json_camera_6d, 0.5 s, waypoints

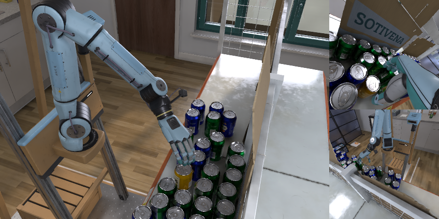R 60 149 1003, 11 87 49, 55 35 -76, 83, tips 15 -2 125, 21 96 126, 4 96 125, -12 97 121, -28 97 106. Camera 901, 0 -78 -62
{"arm": {"position": [0.060, 0.149, 1.003], "rotation": [0.828, -0.352, 0.437, 0.550, 0.355, -0.756], "gripper": 0.083, "thumb": [0.015, -0.002, 0.125], "index": [0.021, 0.096, 0.126], "middle": [0.004, 0.096, 0.125], "ring": [-0.012, 0.097, 0.121], "little": [-0.028, 0.097, 0.106]}}

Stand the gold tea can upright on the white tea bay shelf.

{"arm": {"position": [0.066, 0.233, 1.051], "rotation": [0.828, -0.351, 0.437, 0.550, 0.355, -0.756], "gripper": 0.083, "thumb": [0.015, -0.003, 0.124], "index": [0.021, 0.096, 0.125], "middle": [0.004, 0.096, 0.125], "ring": [-0.012, 0.097, 0.121], "little": [-0.028, 0.098, 0.106]}}
